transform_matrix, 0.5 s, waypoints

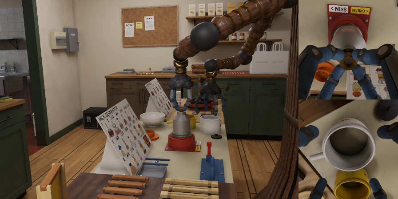R 400 -209 914, 0 0 -100, 93 35 0, 147, tips 0 -83 179, 83 0 179, 0 84 179, -83 0 179. L 550 104 998, -1 1 -100, -76 65 1, 28, tips 0 23 177, 23 0 177, 0 -24 177, -24 0 177. Base. Camera 382 1612 1337, 22 -96 -19, -98 -22 -3
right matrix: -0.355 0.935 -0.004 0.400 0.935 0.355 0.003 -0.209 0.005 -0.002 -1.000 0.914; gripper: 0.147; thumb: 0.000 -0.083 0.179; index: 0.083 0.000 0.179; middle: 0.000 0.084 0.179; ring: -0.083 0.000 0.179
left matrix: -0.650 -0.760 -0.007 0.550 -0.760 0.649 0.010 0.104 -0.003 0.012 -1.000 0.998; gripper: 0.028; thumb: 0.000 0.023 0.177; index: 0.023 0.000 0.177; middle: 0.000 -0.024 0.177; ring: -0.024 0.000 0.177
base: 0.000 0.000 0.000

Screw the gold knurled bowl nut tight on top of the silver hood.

right matrix: -0.355 0.935 -0.003 0.401 0.935 0.355 0.003 -0.209 0.004 -0.002 -1.000 0.914; gripper: 0.148; middle: 0.000 0.083 0.179
left matrix: -0.987 0.159 -0.007 0.550 0.159 0.987 0.009 0.104 0.008 0.008 -1.000 0.997; gripper: 0.013; thumb: 0.000 0.006 0.168; index: -0.001 0.002 0.163; middle: 0.000 0.000 0.164; ring: 0.001 0.001 0.162
base: 0.000 0.000 0.001
